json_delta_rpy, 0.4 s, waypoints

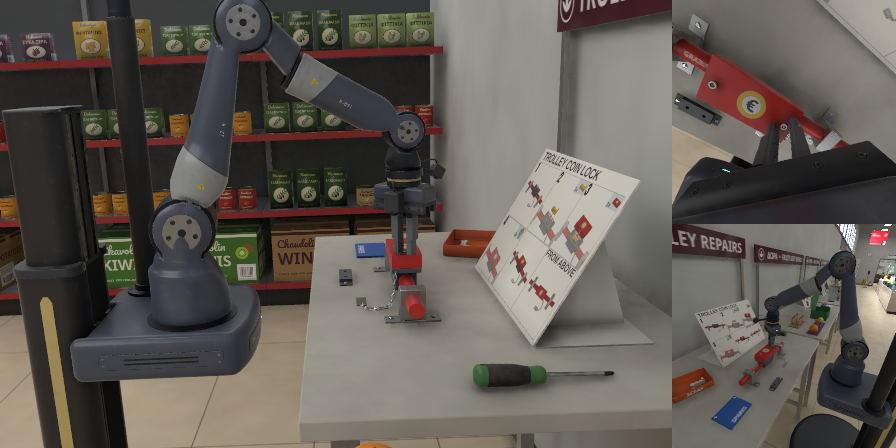R 465 53 109, 1 0 -100, 76 -65 0, 17. Base. Camera 317 -1100 432, 1 97 -23, 100 -2 -4

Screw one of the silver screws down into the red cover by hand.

{"arm": {"position": {"x": 0.7, "y": -0.3, "z": 0.6}, "rotation": {"roll": -0.4, "pitch": -0.3, "yaw": 54.3}}, "base": {"forward": 0.0, "left": 0.2, "turn_left": 0.0}}
